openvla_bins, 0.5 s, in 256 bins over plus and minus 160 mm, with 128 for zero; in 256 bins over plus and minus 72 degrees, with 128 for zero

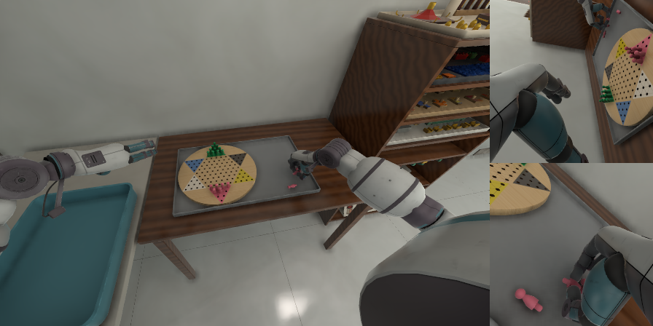R 244 51 858, 0 69 72, -43 -65 63, 0, tips 24 43 132, 27 72 135, 9 54 86. L -373 -17 595, -11 -9 99, -92 38 -6, 119, tips 21 14 152, 30 -130 154, 6 -130 154. Base. Camera 686, 0 -69 -72

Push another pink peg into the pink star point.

85 134 150 128 153 155 0 129 130 128 129 127 127 128 128 124 128 128 128 128 128 128 255 128 128 128 128 128 128 128 128 128 128 128 128
